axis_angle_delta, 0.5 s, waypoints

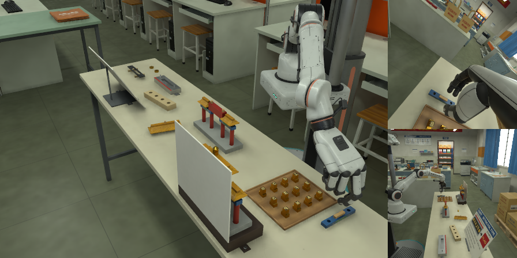R 261 783 90, 0 -1 -100, -29 96 -1, 34, tips 22 39 177, 34 94 178, 8 94 178, -14 57 93, -30 55 84. Base. Camera 788 1483 781, -14 -84 -52, -98 18 -2

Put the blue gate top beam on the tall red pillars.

position: -1.1 2.2 -3.9; rotation: 0.27 0.03 0.96 3.6; thumb: 0.0 0.0 0.0; index: 0.0 0.0 0.0; ring: 0.0 0.0 0.0; little: 0.0 0.0 0.0
base: 0.0 0.0 0.0
